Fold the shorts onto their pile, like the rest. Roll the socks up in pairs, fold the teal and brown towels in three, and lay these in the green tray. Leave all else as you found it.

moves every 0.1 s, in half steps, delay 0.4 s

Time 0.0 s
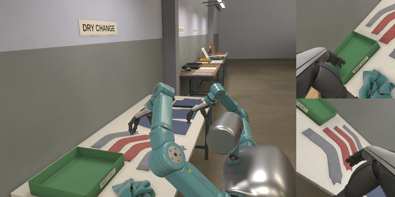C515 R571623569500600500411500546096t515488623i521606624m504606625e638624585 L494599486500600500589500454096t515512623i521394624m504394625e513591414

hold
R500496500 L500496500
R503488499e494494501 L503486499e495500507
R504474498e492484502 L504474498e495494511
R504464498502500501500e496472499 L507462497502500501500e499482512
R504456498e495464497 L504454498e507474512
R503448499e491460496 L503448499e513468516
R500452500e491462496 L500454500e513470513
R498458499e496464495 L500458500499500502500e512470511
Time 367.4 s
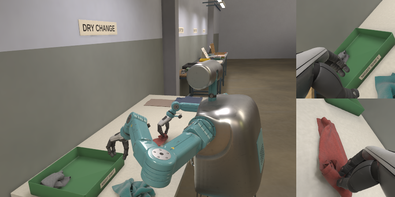C515 R523669637506600501402506479000t515538625i523553626m505552625e614625636 L463625486493600505585509449043t515482624i521425625m504424626e506589401

R476494489512486469500
R476498489512486469500
R475504487512486472500
R473512486514486473500
R471518485514486473500
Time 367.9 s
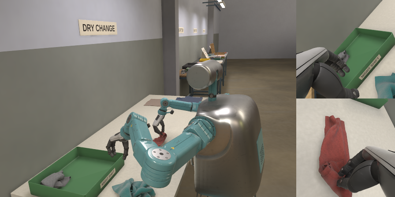C515 R519666635529595509410531469000t515538625i523552626m505552625e594623635 L463625486493600505585508449043t515482624i521425625m504424626e506589401

R471522485514486473500
R471524485514486476500
R473522486515488479500
R474518485512490482500
R476516486511490484500m500492496
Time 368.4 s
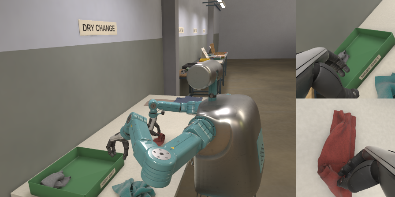C515 R512667632553581526428559463000t515538625i523552626m505552625e573620628 L463625486493600505585508449043t515482624i521425625m504424626e506589401

R476514489510490485500
R478510490508492488500
R486504493
hold
R502502501500500500500
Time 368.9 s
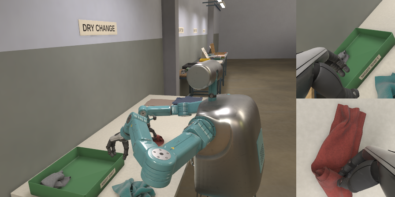C515 R506672629564565540446576464000t514539625i523552626m504552625e557618616 L463625486493600505585508449043t515482624i521425625m504424626e506589401

hold
hold
hold
R500500500
R498498496500498500500
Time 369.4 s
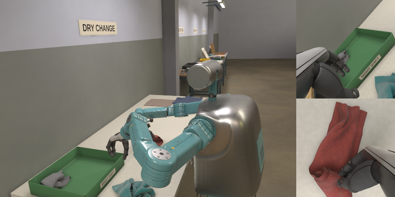C515 R503673628566560545451580465000t514539625i523552626m504551624e551616610 L463625486493600505585509449043t515482624i521425625m504424626e506589401

R493496488499492502500
R492494483501490503500
R492494483501490503500
R495496487499492502500
R497498493499494502500
hold
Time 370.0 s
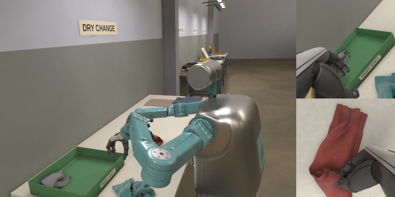C515 R502672627564561547452580464000t514539625i523552626m504551624e551616610 L463625486493600505585508449043t515482624i521425625m504424626e506589401

hold
hold
hold
hold
hold
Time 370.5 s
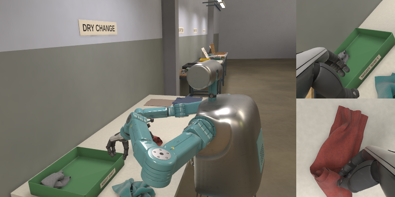C515 R501672625561562550452579461000t514539625i523552626m504551624e552617611 L463625486493600505585509449043t515482624i521425625m504424626e506589401

R500498500t504529487
R502496501t503519492i497490495m500499498
Rt501501498i499505499m500508500
R502496504t501490500i499510499m500512501
R502496504t501487500i500513499m501513501
R503496502t501487501i500512500
R503496502t500495500i500506500m500504500
R503496502i500501500
R502496501t500501500
